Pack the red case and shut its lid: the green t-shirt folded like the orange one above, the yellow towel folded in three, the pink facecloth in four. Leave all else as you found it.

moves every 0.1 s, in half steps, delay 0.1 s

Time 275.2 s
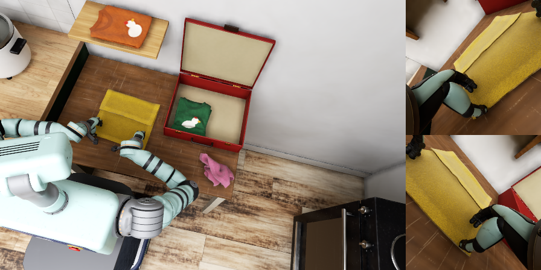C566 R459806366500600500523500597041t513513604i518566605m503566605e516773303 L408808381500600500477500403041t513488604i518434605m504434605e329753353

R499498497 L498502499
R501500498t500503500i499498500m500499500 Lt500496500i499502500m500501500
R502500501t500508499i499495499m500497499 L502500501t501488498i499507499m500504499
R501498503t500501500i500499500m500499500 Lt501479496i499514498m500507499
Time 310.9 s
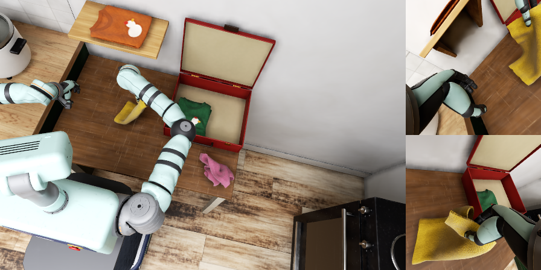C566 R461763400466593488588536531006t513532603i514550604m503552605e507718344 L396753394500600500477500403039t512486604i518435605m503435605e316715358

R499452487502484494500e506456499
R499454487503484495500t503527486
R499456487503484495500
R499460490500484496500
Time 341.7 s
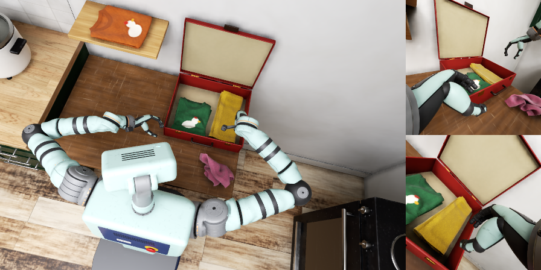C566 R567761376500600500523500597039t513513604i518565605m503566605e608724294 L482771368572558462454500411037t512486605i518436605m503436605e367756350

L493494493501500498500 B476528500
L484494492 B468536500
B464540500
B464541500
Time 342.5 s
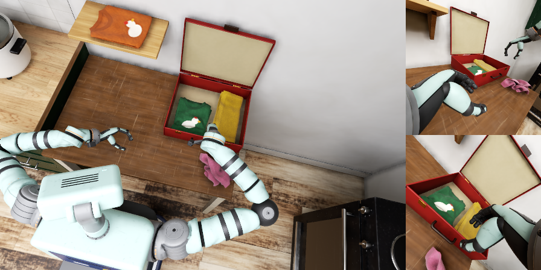C566 R534760358500600500523500597039t513513604i518565605m503566605e576724278 L449771351572558462454500411037t512486605i518436605m503436605e335757333

hold
hold
R519504477502498501500 L497494505499496497500 B500500500
R528506452503496499500 L485488509499494494500
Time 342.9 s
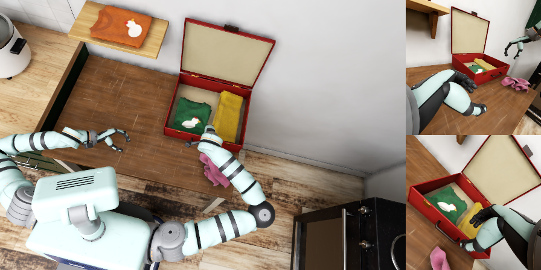C566 R534762358499600500523500597039t513513604i518565605m503566605e575724273 L448771351572558462454500411037t512486605i518436605m503436605e333757331

R531508444504494498500 L483486508498492492500
R535514449503494499500 L488488511498492492500
R539520454500496500500 L493490519497492493500
R538522458500496500500t500501500i500499500m500499500 L494490520497492493500m500501500
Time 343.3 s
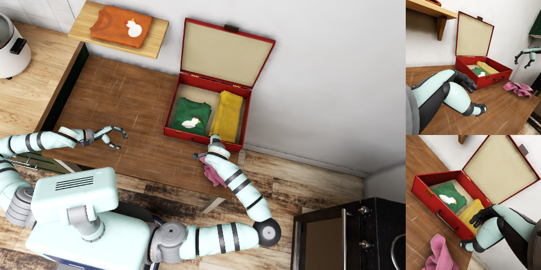C566 R540764347500600502519498598040t513513604i518565605m503566605e576720260 L445769353577554465458501409037t512486605i518436605m503436605e331756329

R534524458503494499500i500499500 L491490518497492493500
R532522454503494499500i500499500 L488490516497492493500
R530522453503496499500i500501500 L489490514497492493500
R528526456503496499500i500501500 L490492515497492493500
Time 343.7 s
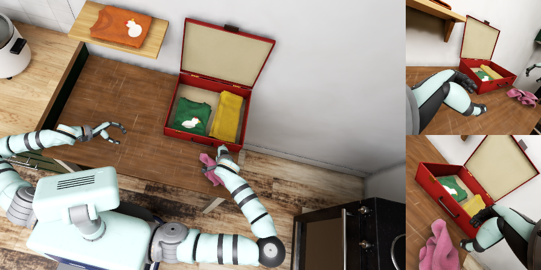C566 R549771337500600504515496599038t513514604i518564605m503565605e572709243 L443767358582548469465500406037t512486605i518436605m503437605e329757327

R527530458502496501500 L492492516496494491500
R526532459502496501500 L491492518496494491500
R526534459503496499500 L491492518498492492500
R523536460i500499500 L492492516499492490500
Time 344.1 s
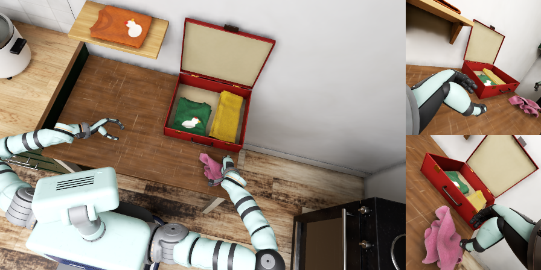C566 R555777329500600506512494599038t513514604i518565605m503565605e569704238 L442766362586543472469500405037t512486605i518436605m503437605e329757326

R523540460503498499500 L492494516498494489500
R522542462503496499500 L492494516496494491500
R521544463503496499500 L492494516496492491500
R519544467503498499500 L492494516498494492500
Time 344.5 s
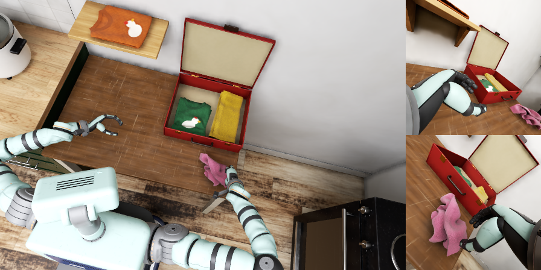C566 R560786321500600508510492599038t513514604i518564605m503565605e567702235 L441765366590536475474500404037t512486605i518436605m503437605e328760324

R509526478 L495494508499496494500
hold
hold
R498498499
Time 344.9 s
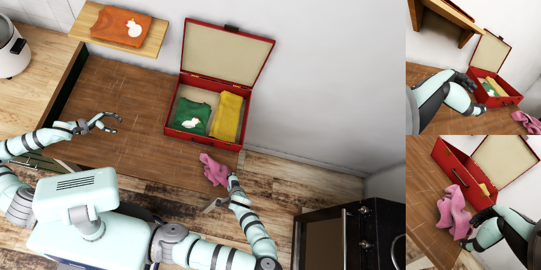C566 R563793316500600510509490599038t513514604i518564605m503565605e567704233 L440764368592532478477499403037t512486605i518436605m503437605e328761323

L498498499
hold
R499496497501500498500t500498500i500502500m500502500
R499498497504500498500
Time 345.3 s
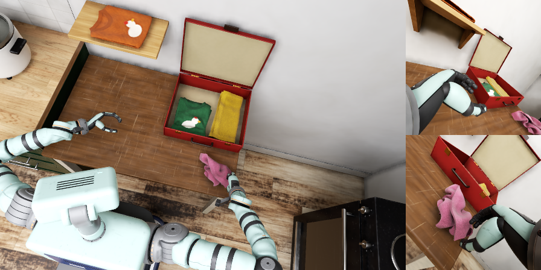C566 R563793316500600509509491599038t513514604i518564605m503565605e567704233 L440764369592532478477499403037t512486605i518436605m503437605e328761323

R498500496509500496500t500497500i500503500m500503500
R497500498510500495500t500497500i500504500m500503500
R497500498510500495500i500503500m500502500
R498502496509500496500t500496500i500504500m500504500
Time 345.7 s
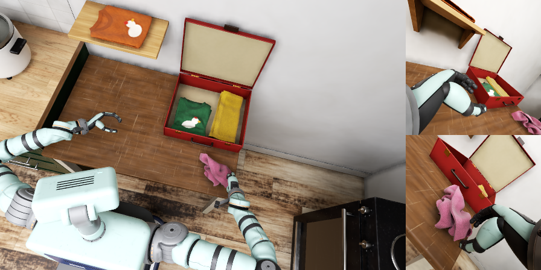C566 R563793316503599515509485599043t513512604i518567605m503567605e568706231 L440764369592532478477499403037t512486605i518436605m503437605e328761323

R498502496509500496500t500498500i500502500m500502500
R497502498509502496500t500495500i500505500m500505500
R498504499510502495500t500498500i500502500m500502500
R499504497509500494500t500494500i500506500m500506500
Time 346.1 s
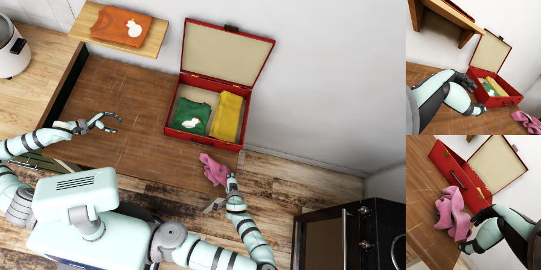C566 R562794316506597522509478597050t513509604i518571605m503571605e568709229 L440764369592532478477499403037t512486605i518436605m503437605e328761323

R498504496508500495500t500498500i500501500m500502500
R497504498509500496500t500493500i500506500m500506500
R497504498510500495500t500498500i500502500m500501500
R498506499510502495500t500494500i500506500m500506500
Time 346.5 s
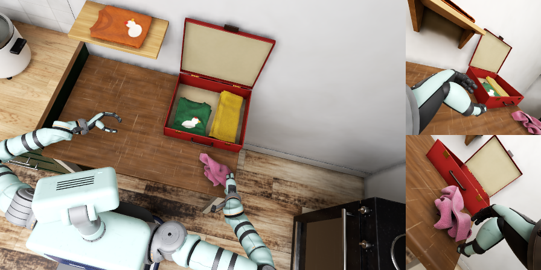C566 R562796317509595529508471595058t512504604i518575606m503575605e569712228 L440764369592532478477499403037t512486605i518436605m503437605e328761323

R498508499509502496500t500498500i500502500m500502500
R499508502509502496500t500494500i500505500m500506500
R500508504509500496500t500497500i500502500m500502500
R500508504509500496500t500495500i500505500m500505500
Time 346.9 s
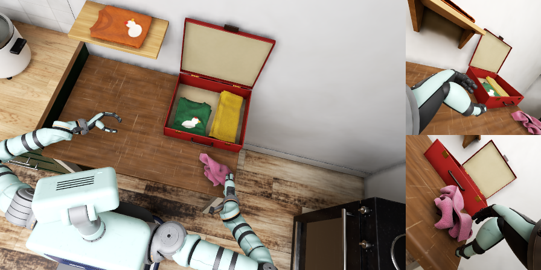C566 R562798317513593536508463593068t512499604i518580606m503580606e570714229 L440764369592532478477499403037t512486605i518436605m503437605e328761323

R498506506509502496500i500502500m500503500
R499502509507500497500t500497500i500503500m500504500
R499500513504500498500
R498498518
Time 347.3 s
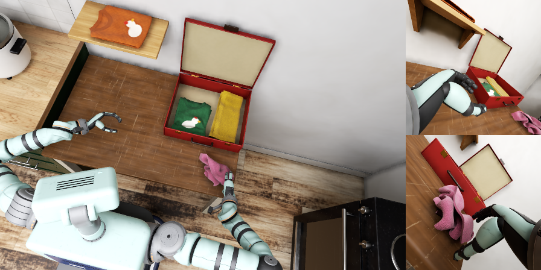C566 R562800320515590542507457590078t512494604i518585606m503585606e572715235 L440764369592532478477499403037t512486605i518436605m503437605e328761323

R499496523
R499494528
R498494529
R498496518
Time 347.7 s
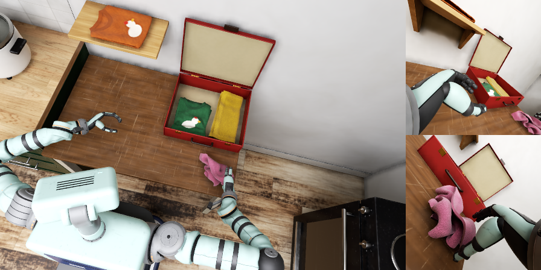C566 R562799325516589542507457590079t512493604i518585606m503586606e573716239 L440764369592532478477499403037t512486605i518436605m503437605e328761323

hold
R498496499
hold
R499496497
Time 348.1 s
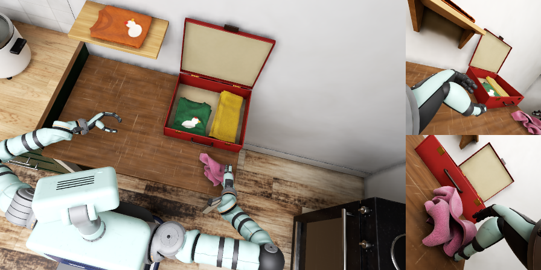C566 R562799327516589542507457590079t512493604i518585606m503586606e574716242 L440764369592532478477499403037t512486605i518436605m503437605e328761323

R500496488502500501500
R498498480
R499498476
R501500477
